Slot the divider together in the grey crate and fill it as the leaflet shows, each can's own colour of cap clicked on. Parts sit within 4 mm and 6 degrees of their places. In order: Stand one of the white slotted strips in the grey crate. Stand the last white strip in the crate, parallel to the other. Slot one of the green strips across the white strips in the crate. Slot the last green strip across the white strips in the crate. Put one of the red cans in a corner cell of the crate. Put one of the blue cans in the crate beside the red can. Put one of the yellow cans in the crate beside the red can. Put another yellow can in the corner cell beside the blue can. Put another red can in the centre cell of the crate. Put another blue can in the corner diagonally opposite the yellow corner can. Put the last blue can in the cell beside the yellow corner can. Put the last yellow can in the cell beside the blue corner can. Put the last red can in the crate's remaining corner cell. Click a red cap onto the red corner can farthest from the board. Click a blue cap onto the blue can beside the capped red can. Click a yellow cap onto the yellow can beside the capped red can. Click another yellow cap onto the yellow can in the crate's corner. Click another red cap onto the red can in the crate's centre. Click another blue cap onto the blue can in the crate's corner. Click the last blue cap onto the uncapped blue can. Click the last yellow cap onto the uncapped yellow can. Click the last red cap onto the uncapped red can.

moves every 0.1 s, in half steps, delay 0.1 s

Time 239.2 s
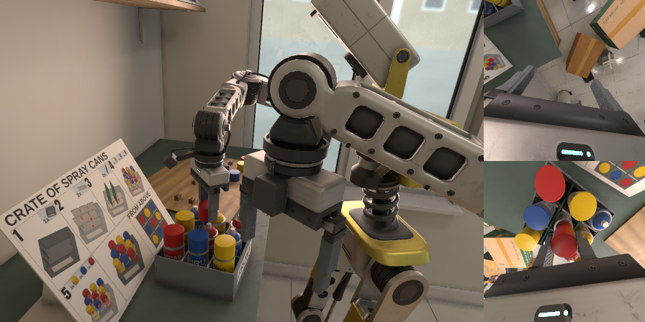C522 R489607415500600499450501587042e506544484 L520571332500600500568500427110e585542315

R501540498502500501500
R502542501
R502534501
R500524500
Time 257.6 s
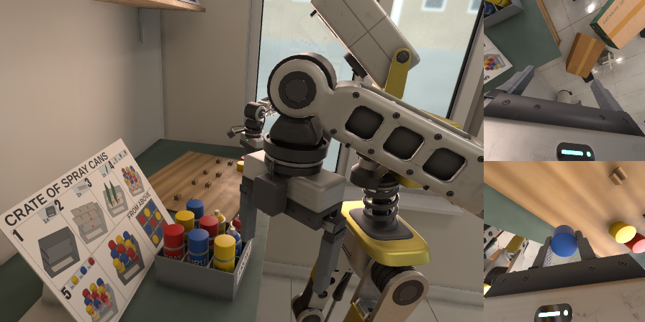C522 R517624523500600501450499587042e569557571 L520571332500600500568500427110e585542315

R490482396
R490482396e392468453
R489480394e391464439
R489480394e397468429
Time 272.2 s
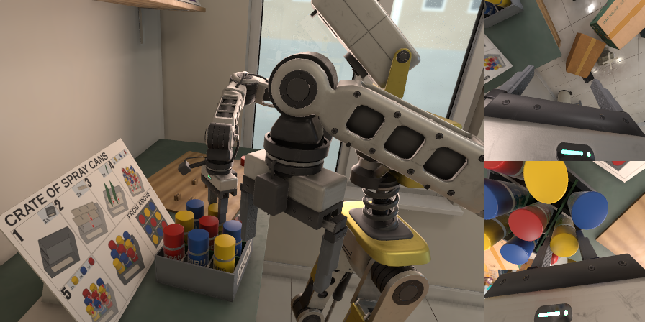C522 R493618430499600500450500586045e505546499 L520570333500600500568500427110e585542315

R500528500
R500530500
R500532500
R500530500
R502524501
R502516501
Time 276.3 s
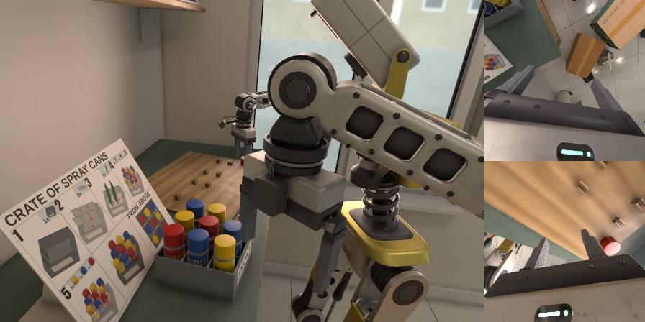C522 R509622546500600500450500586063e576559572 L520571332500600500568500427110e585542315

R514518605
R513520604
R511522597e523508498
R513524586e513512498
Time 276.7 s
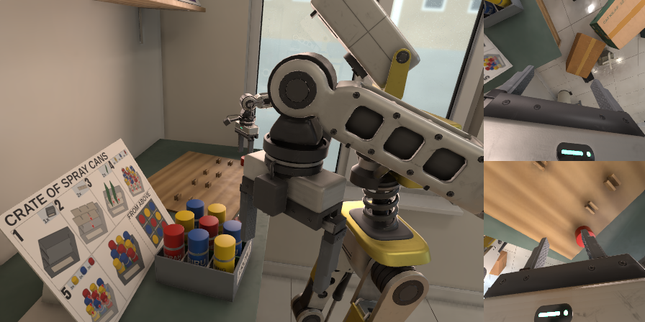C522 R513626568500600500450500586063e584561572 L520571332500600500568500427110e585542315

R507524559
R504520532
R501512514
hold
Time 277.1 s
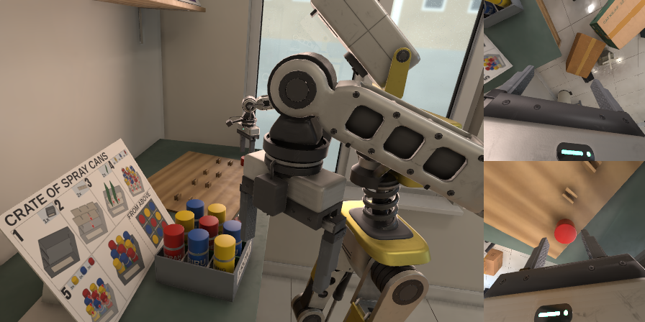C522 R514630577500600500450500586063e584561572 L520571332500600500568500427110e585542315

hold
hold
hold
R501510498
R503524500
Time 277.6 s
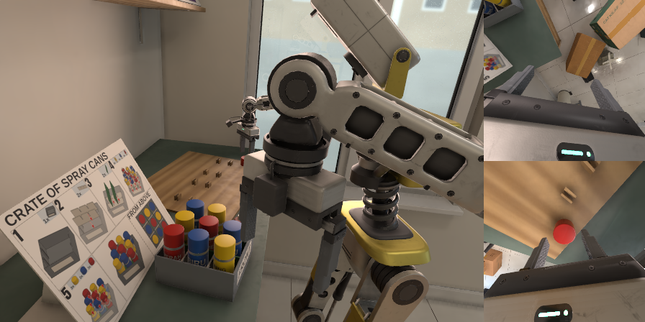C522 R514631577500600500450500586063e584561572 L520571332500600500568500427110e585542315

R502538501
R500544500
R500536500
R500524500
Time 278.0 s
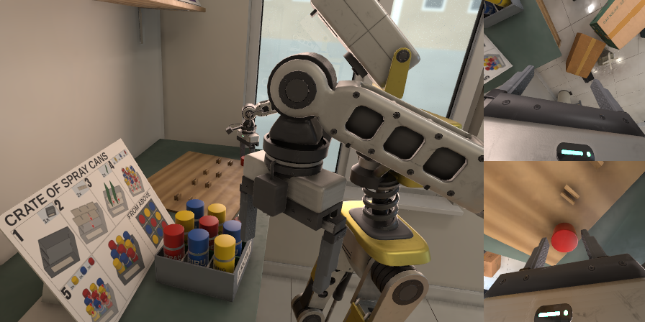C522 R514640577500600500450500586063e582560572 L520571332500600500568500427110e585542315

hold
R500502500
R500500500500500500468
hold
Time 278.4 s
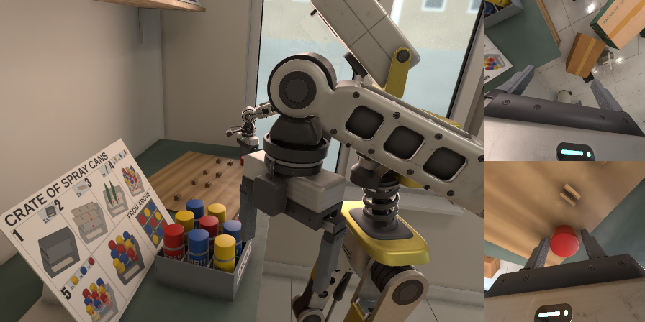C522 R514641577500600500450500586063e581560572 L520571332500600500568500427110e585542315

hold
hold
hold
hold
R499482502500500500490
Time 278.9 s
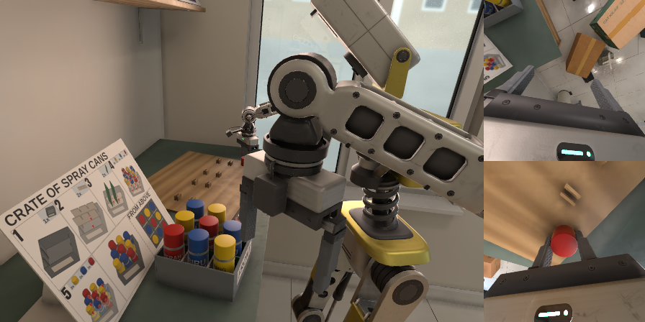C522 R514641577500600500450500586042e581560572 L520571332500600500568500427110e585542315

R498460496
R500442473e520508499
R499434446e517508499
R497450418e503502500
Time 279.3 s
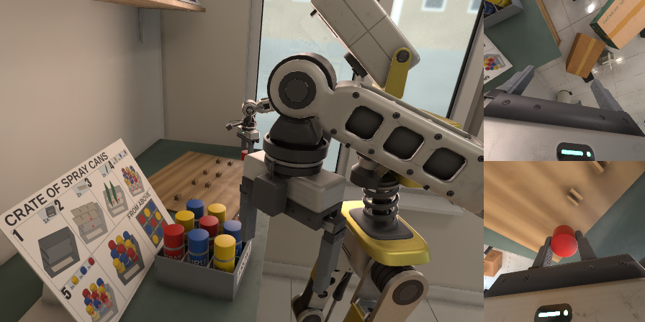C522 R514629571500600500450500586042e585561572 L520571332500600500569500427110e585542315

R498472400e489498501
R496482393e477494502
R496484393e469494502
R497484391
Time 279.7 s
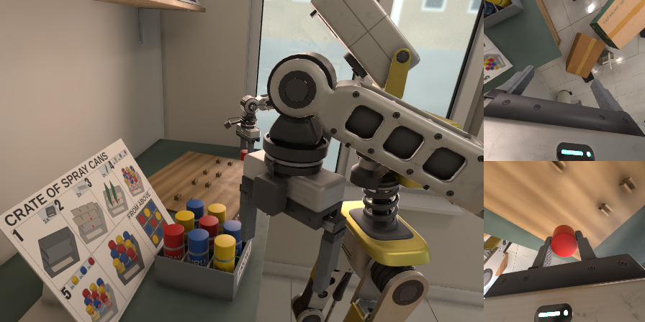C522 R513625552500600501450499586042e583561572 L520570332500600500568500427110e585542315

R497486391
R497486391
R496484393
R496484393
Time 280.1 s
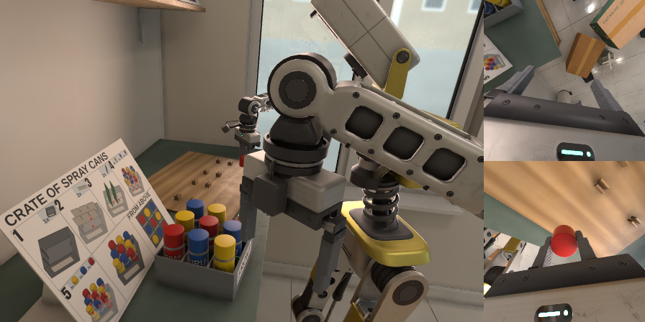C522 R512621528500600501450499586042e571557572 L520571332500600500568500427110e585542315

R497484391
R499484392
R497484394e399466451
R496486393e400464444
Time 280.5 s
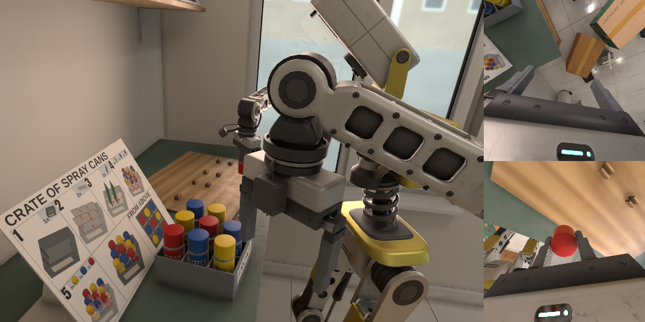C522 R511618504500600501450500586042e550552566 L520571332500600500568500427110e585542315

R496484393e403466431
R497484391
R496484393
R496484393
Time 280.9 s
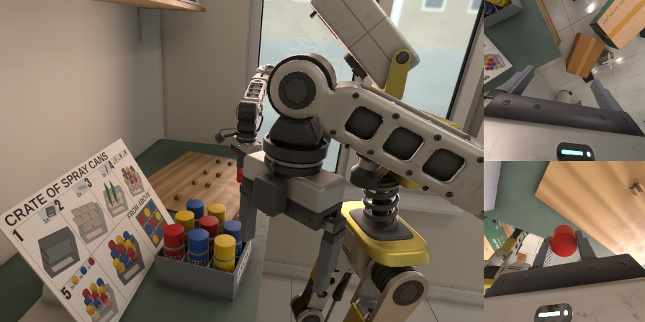C522 R510614477500600501450499586042e523543546 L520571332500600500568500427110e584542315

R497484391
R497484391e445482399
R496484393e456484398
R496484393e466488399
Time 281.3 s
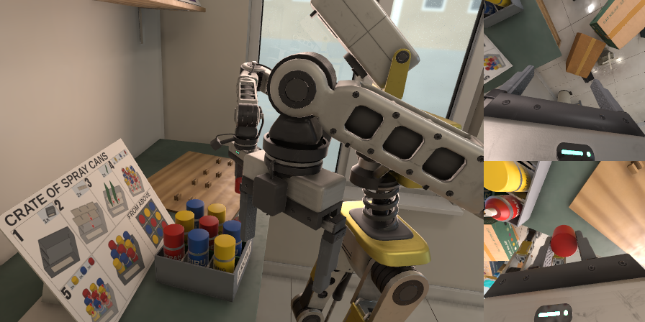C522 R509610453500600501450500586042e511540523 L520571332500600500568500427110e585542315

R497486394e475492398
R496486401
R497486412
R497490436
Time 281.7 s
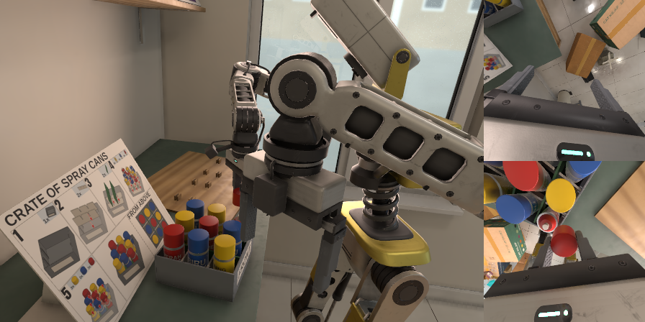C522 R508607431500600501450500586042e506539502 L520571332500600500568500427110e585542315

R499494462
R500498484
hold
hold
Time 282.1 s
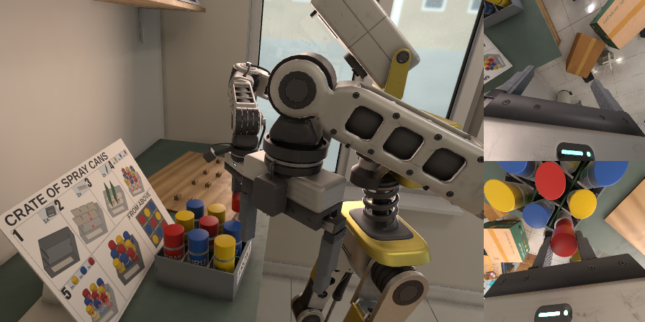C522 R508606426500600500450500586042e506539497 L520571332500600500568500427110e585542315

hold
R500500500
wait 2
R500514500500502500500
R500530500
R500540500
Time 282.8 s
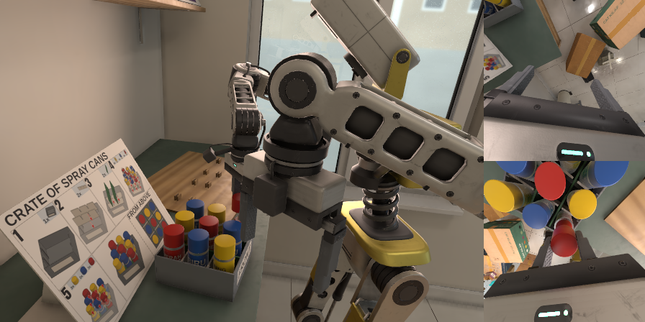C522 R508608426500600500450500587042e506539497 L520571332500600500568500427110e585542315

R500542500
R500536500
R498526499
R501520498
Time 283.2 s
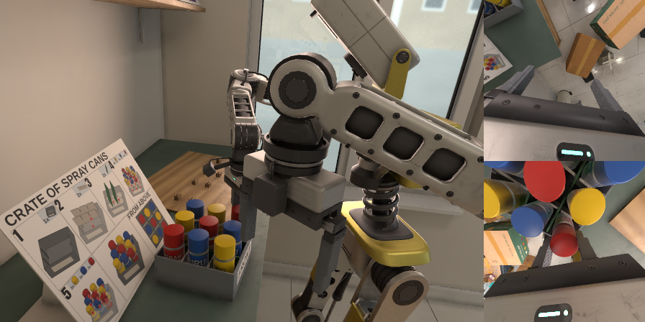C522 R508616426500600500450500587044e505544496 L520571332500600500568500427110e585542315

R500516500
R502520501
R502526501
R502528501
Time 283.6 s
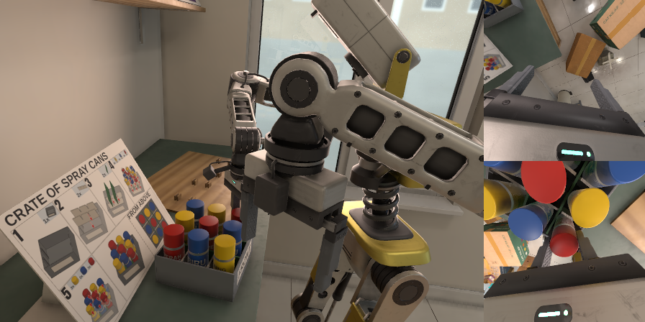C522 R508618426500600500451500587045e505545495 L520570332500600500568500427110e585542315

R500530503
hold
hold
R502522501
R502514501
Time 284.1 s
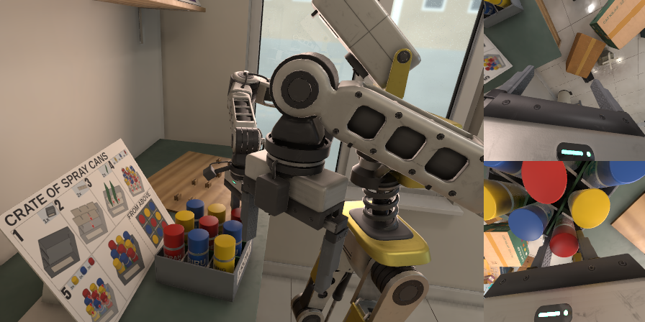C522 R508618426499600500450500587046e505545495 L520571333500600500568500427110e585542315

R502510501
R502504501
hold
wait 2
R502504501501500498510
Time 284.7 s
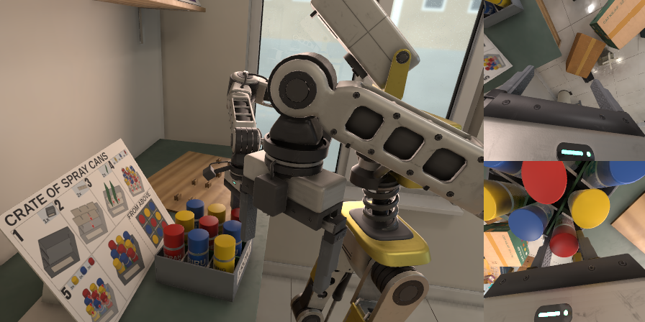C522 R508618425499600500450500587046e505545495 L520571332500600500569500427110e585542315

hold
hold
hold
hold
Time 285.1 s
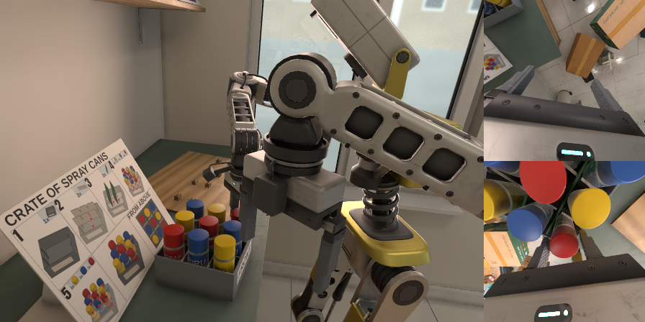C522 R508619426500600500450500587056e505545495 L520570332500600500568500427110e585542315

hold
R500482500
R497462500499500502540
R490436496495500506540
R481416491492500512540
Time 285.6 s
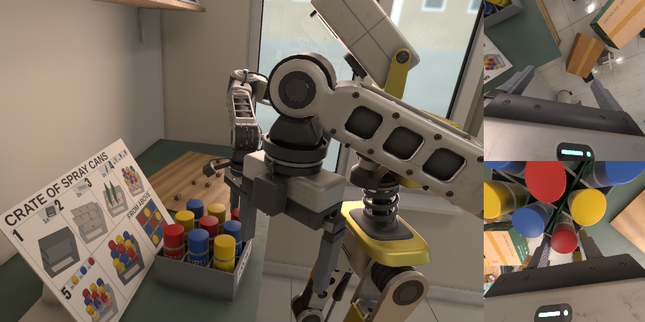C522 R508613426499600499450500587074e506541497 L520571332500600500568500427110e585542315

R463410481489500519521
R447414472486500525500
R441424470486500525500e513458501
R447434472486500522500
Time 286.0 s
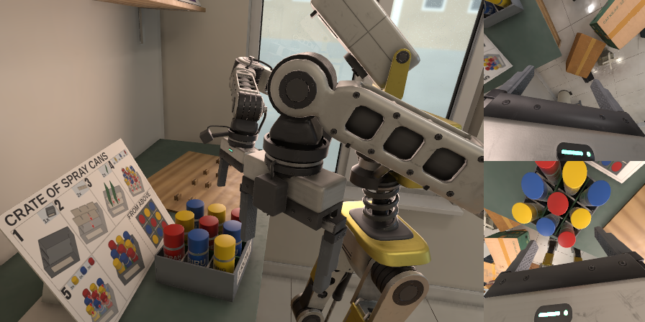C522 R500595422486599491450500587110e508533498 L520571332500600500568500427110e585542315

R462452480492500515500
R475472489496500507500
R488488495
R496496499
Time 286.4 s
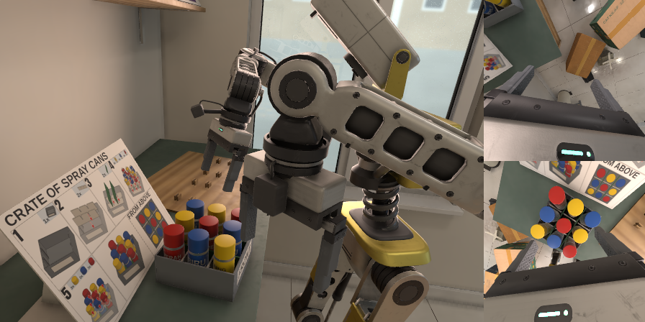C522 R491584417474596485450500587110e509528498 L520571332500600500569500427110e585542315

hold
hold
hold
hold
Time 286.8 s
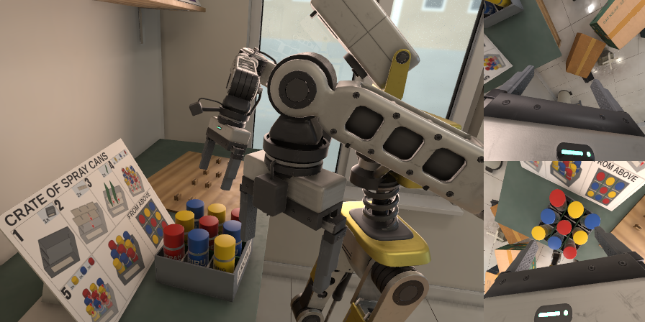C522 R491584417474595485450500587110e509528498 L520571332500600500568500427110e584542315

hold
hold
hold
hold
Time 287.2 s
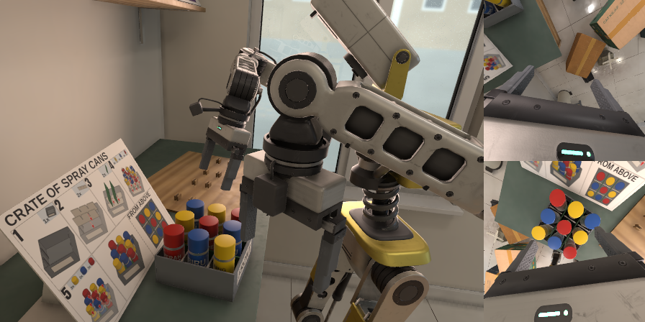C522 R491584417474595485450500587110e509528498 L520571332500600500568500427110e584542315

done
